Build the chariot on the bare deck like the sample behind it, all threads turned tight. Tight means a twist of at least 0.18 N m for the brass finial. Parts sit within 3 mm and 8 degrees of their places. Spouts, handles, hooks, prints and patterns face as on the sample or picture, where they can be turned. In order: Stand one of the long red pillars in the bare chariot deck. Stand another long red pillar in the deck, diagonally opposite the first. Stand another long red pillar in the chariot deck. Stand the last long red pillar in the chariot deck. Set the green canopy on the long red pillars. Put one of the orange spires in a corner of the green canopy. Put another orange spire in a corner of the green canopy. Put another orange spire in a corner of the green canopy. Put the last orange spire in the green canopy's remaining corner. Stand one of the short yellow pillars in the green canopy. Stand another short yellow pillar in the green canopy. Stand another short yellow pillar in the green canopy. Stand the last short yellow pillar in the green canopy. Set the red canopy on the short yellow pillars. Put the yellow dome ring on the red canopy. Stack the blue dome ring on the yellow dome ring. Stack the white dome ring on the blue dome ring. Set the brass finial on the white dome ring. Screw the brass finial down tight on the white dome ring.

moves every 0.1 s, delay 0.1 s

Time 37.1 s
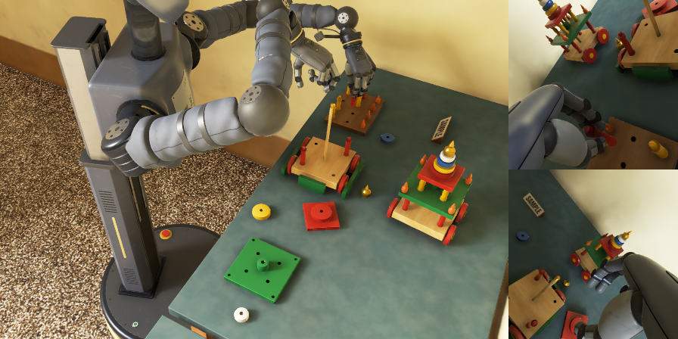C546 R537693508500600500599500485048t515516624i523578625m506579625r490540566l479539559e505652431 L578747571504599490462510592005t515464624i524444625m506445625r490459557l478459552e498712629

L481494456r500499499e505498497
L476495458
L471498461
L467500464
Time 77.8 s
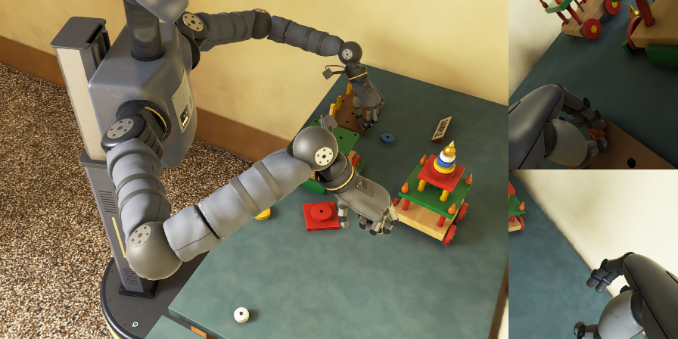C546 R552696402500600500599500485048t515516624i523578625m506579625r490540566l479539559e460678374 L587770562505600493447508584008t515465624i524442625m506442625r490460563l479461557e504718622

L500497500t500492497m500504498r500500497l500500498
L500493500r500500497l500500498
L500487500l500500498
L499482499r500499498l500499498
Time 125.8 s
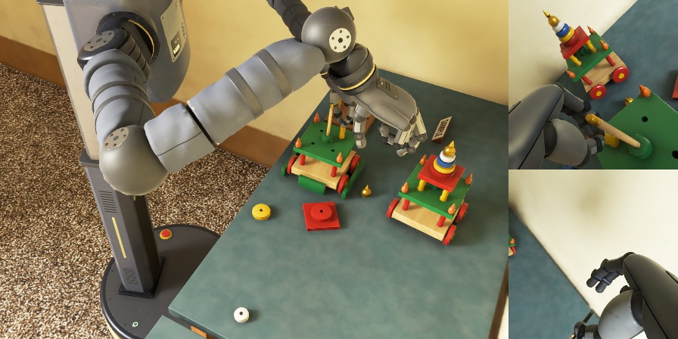C546 R552644402500600500599500485048t515516624i523578625m506579625r490540566l479539559e460626374 L562732520505600497421506561001t515461623i524447625m506445625r491460559l479461554e509676611

L498507501
L498510501
L499513501t501494498i499503499r500499499l500499499
L499513501
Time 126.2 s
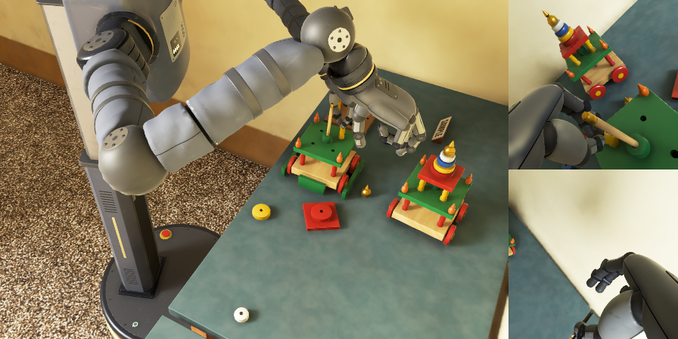C546 R551644402500600500599500485048t515516624i523578625m506579625r490540566l479539559e460626374 L561734520505600496421506561000t515461624i524447625m506446624r490459558l479460552e509677611

L499515502
L499516502t500493498m500502501r500499499l500499499
Lt501491498i499503499m500503501
Lr500499499
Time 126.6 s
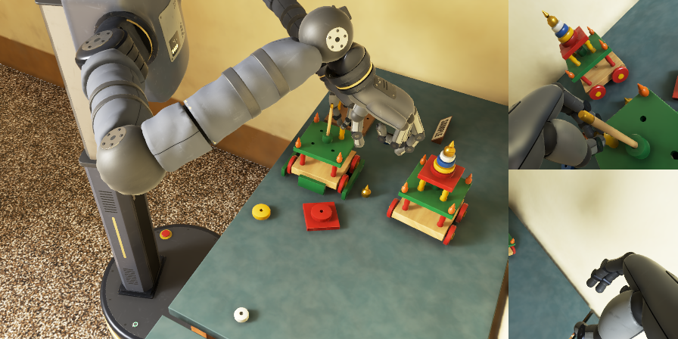C546 R551644402500600500599500485048t515516624i523578625m506579625r490540566l479539559e460626374 L562734520507600496421508561000t515462623i523448625m506447622r490458557l478459552e509677611

Lt501491497
L498515502t501493497i500502499m500501500
L498511502t500494498i500501499m500500501
L499506502r500500501l501501501
L499503502t501492498i499503499m500502501
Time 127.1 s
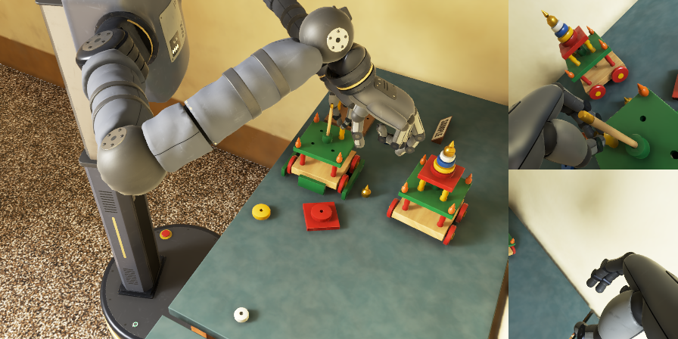C546 R551644402500600500599500485048t515516624i523578625m506579625r490540566l479539559e460627374 L562734520506600496421507561000t515462623i523448624m506447623r490457556l478458551e509678611

L499502502t501491497m500503500r499500500
L499502501l500499499
Lt500492498
Lt500494498r500499499
Li499503499
Lt500496499i499502500m500502500
L499501501t500499500i500501500m500501500
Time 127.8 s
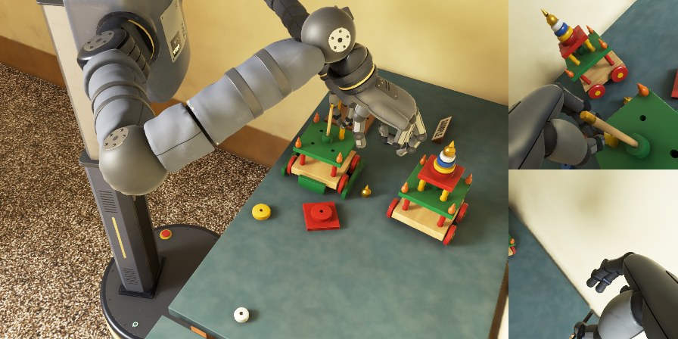C546 R552644402500600500599500485048t515516624i523578625m506579625r490540566l479539559e460626374 L561734520505600496421506561000t515461624i523447625m506446624r490457556l478458551e509677611

L499500501t500501500i500499500m500499500r500501500
L500499501t500502500i500498500m500497500
L500496500t500503500i500496500m500496500
L500489500t500504500i500496500m500496500
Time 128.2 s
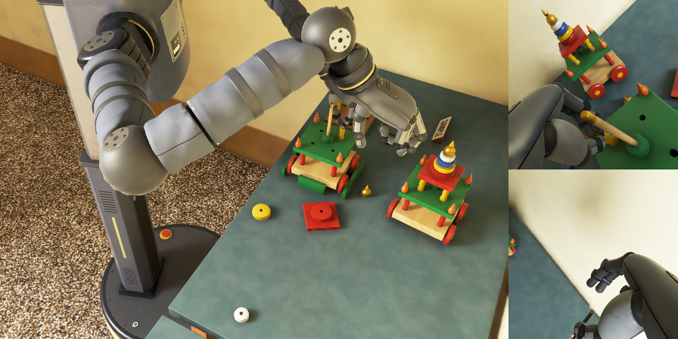C546 R552644402500600500599500485048t515516624i523578625m506579625r490540566l479539559e460626374 L561734520505600497421506561003t515463624i523446625m506445624r490458556l478458551e509677611

L500484503500501500500t500510500i500487500m500490501r500501502l500500503
L502484517500507500500i500489500m500490501r500502506l501502505
L505486533499513500500t500507500r500501505l501503506
L506491546499516500500l500501503
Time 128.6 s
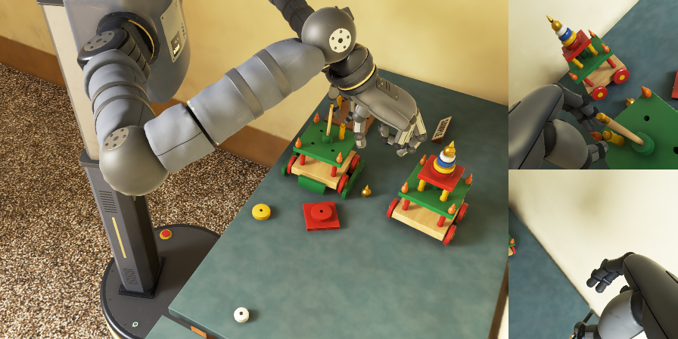C546 R552644402500600500599500485048t515516624i523578625m506579625r490540566l479539559e460626374 L561728523505600497424506565022t515472624i523434625m506435625r490459559l478459553e508673614

L507497552499517499500r500500502l500500502
L507504553498516499500r500500502l500500502
L507510551499516499500r500500502
L507516549499516500500r500500502
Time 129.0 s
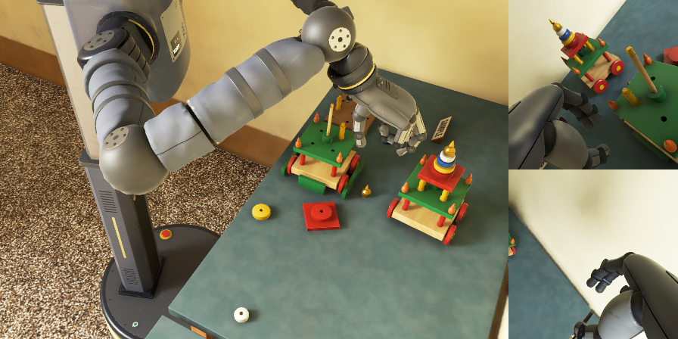C546 R552644402500600500599500485048t515516624i523578625m506579625r490540566l479539559e460626374 L564726544505600494442508581027t515475624i523432625m506432625r490459563l478460557e500662627

L507521547499516500500r500500502l501500501
L506526546498517499500r500500502
L506530544498517499500
L506534541499517499500l500501501e507517489
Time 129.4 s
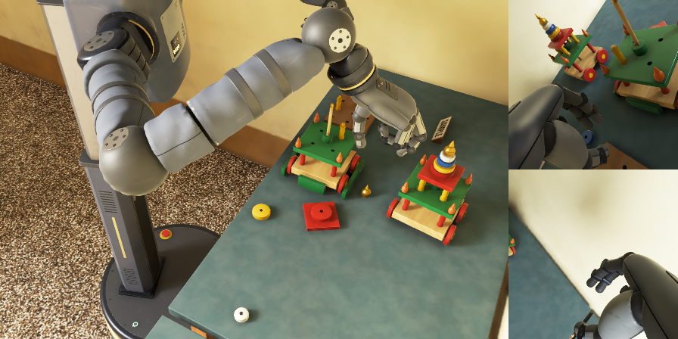C546 R552644402500600500599500485048t515516624i523578625m506579625r490540566l479539559e460626374 L568735565503600491462510592027t515475624i523432625m506432625r490459565l479460559e495664630

L506536538499517499500e513519483
L505534533499517500500
L504529526500516500500
L502517515500511499500
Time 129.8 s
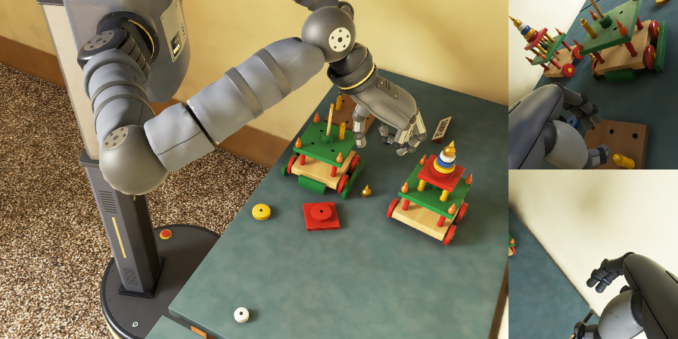C546 R552644402500600500599500485048t515516624i523578625m506579625r490540566l479539559e460626374 L570750582501599487486513598027t515475624i523432625m506432625r490459566l479461560e500672623

L500506505
hold
hold
L499514501t500498500i500503500m500502500
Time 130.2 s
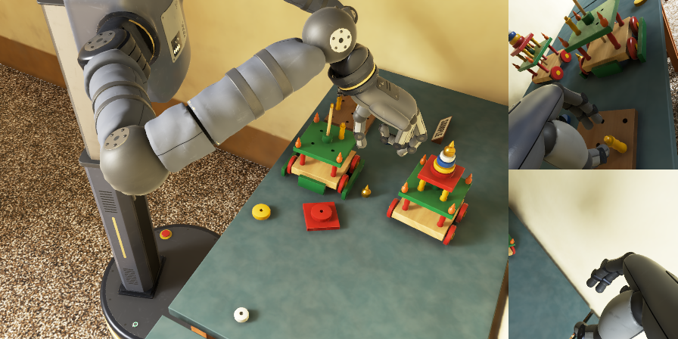C546 R552644402500600500599500485048t515516624i523578625m506579625r490540566l479539559e460626374 L570755585501599487496513599027t515475624i523432625m506432625r490459566l479461560e503675618

L499528500t500496500i500504500m500504500
L499528499i500504500
L501518500t500497500i500505500m500504500
L500508501501500500500t500497500i500505500m500504500
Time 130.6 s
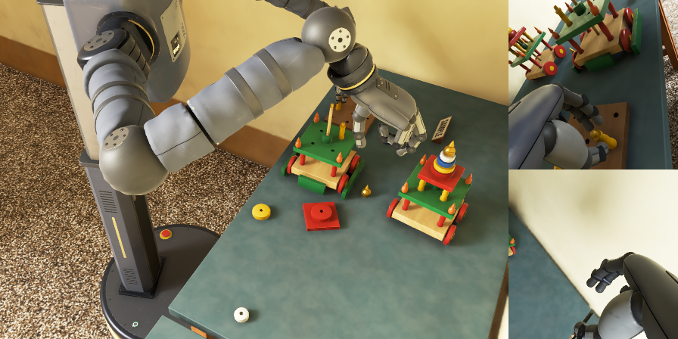C546 R552644402500600500599500485048t515516624i523578625m506579625r490540566l479539559e460626374 L570763585500599487496513599021t515472624i523436625m506436625r490459566l479461560e505680613

L499502500t500497500i500505500m500504500
Lt500497500i500505500m500504500
Lt500497500m500504500
Lt499497500m500504500
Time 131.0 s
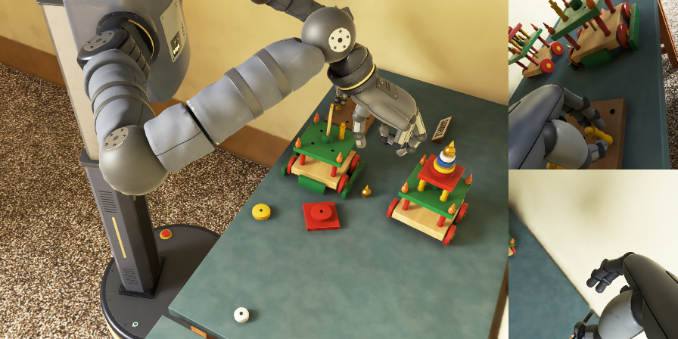C546 R552644402500600500599500485048t515516624i523578625m506579625r490540566l479539559e460626374 L570765585500599488496512599012t516468624i524442625m506440625r490459566l479461560e505681611

Lt499497500
L500497500t499500500m501500500
L500493500t501496499i500503499m500502499r500500499l500499499
L500488500t501493498i499504499m500503498r500500497l501500497
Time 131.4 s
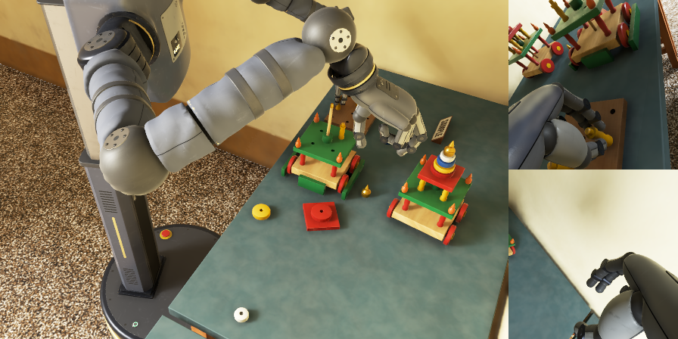C546 R552644402500600500599500485048t515516624i523578625m506579625r490540566l479539559e460626374 L570765585500599488496512599008t515466624i524444625m506443625r490459566l479461560e505681612

L500483498l501500497
L504478489500505500500t501493498i499504499m499504499r500500497l501500497
L507474478500511500500r500500497l501500497e513488496
L509471468500514500500e518486491
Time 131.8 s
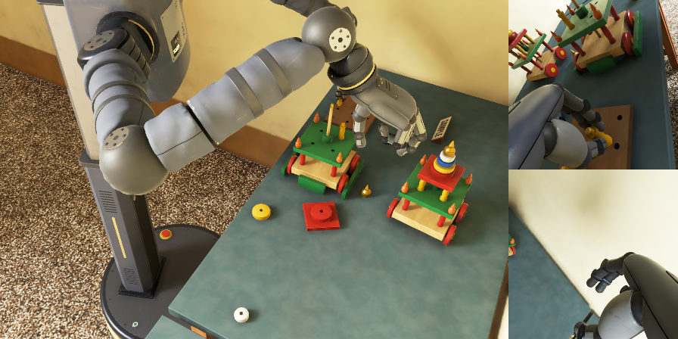C546 R552644402500600500599500485048t515516624i523578625m506579625r490540566l479539559e460626374 L571758584500599488499512599006t515465624i523445625m506443625r490460563l479461557e505678615

L510468463500514500500r500500497l500500498
L509467462500514501500
L507467462500514501500t500493498r500499497l500499498
L505468460499514500500
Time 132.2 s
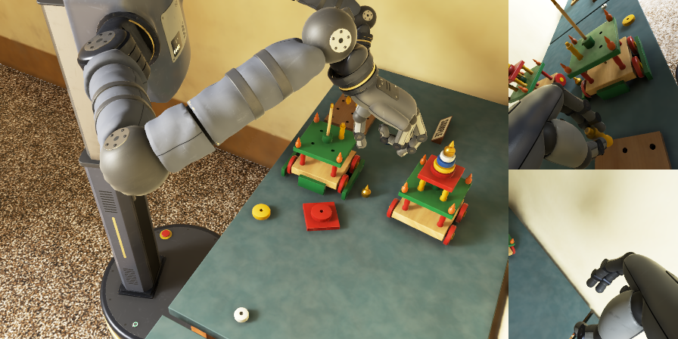C546 R552644402500600500599500485048t515516624i523578625m506579625r490540566l479539559e460626374 L574746571498599488517512598005t516465624i523446625m506444625r490460560l479461554e512672610

L505469459499514500500
L504471458500513500500r499499499l500499499
L502473457500513500500e519488475
L499475456500514500500
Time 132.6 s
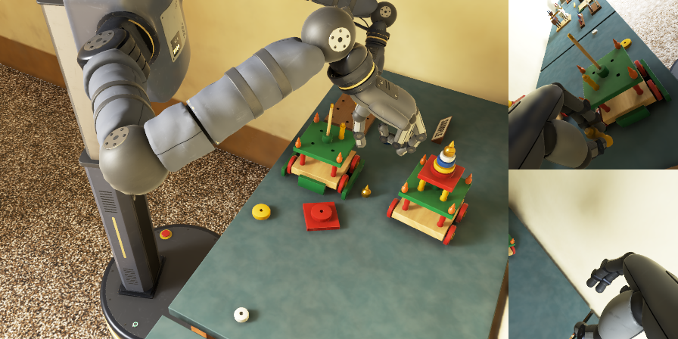C546 R552644402500600500599500485048t515516624i523578625m506579625r490540566l479539559e460626374 L577731551495599489539512591005t515465624i523446625m506444625r490459557l479460552e520669601

L496477454500514500500
L492482453500514501500
L489487453500513500500
L483495454500513500500e509498473
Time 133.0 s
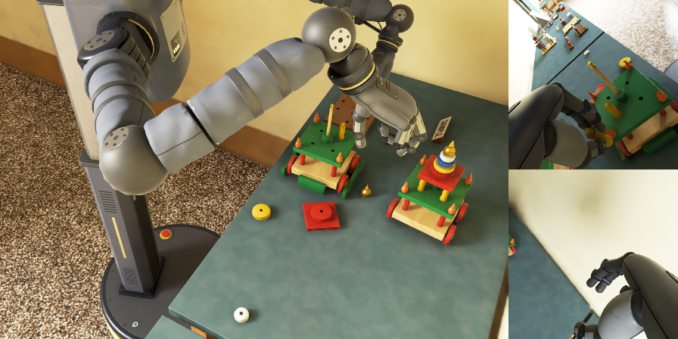C546 R552644402500600500599500485048t515516624i523578625m506579625r490540566l479539559e460626374 L575722534493599490556512582005t515465624i523446625m506444625r490458557l478459552e527665588

L477504457500514500500e506501476
L472515464500514500500
L469522471499513500500
L471525481499513500500
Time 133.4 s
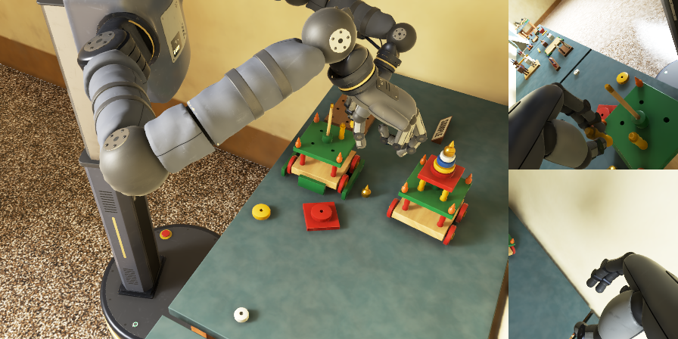C546 R552644402500600500599500485048t515516624i523578625m506579625r490540566l479539559e460627374 L565723513491599492573512567005t515465624i523446625m506444625r490458557l478459552e530666577

L477523489500513500500
L487514496500508500500
L496505499
hold
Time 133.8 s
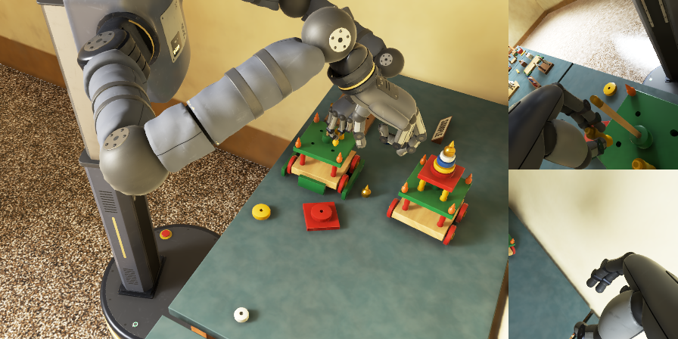C546 R552644402500600500599500485048t515516624i523578625m506579625r490540566l479539559e460627374 L556731507490599494583512554005t515465624i523446625m506444625r490458557l478459552e529671573

hold
L499506502501500500500m500504498r500499499l500499499
L498513503501500499500
L498511501
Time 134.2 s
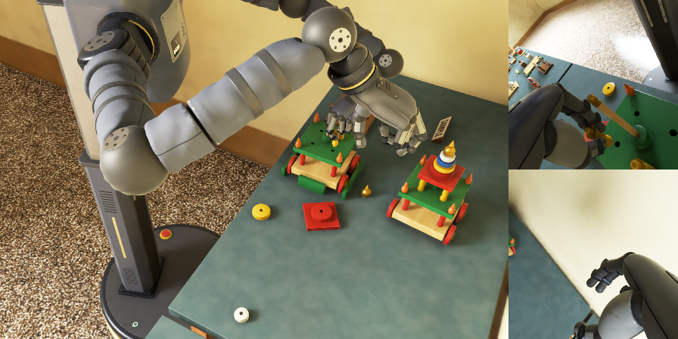C546 R552644402500600500599500485048t515516624i523578625m506579625r490540566l479539559e460627374 L555733507490599494584512554005t515465624i523446625m506444625r490458557l478459551e529672573

L499506500
L499504498
L499505498
L499506499
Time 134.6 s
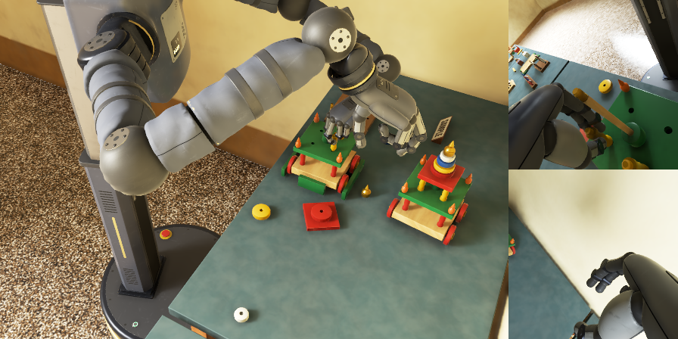C546 R552644402500600500599500485048t515516624i523578625m506579625r490540566l479539559e460627374 L555737507491599494584511554005t515465624i523446625m506444625r490457556l478458551e528673572

L500507500
L500506501t499492498i500504499
Lt499491498m500505498
Lt499490497i499505498m500506498
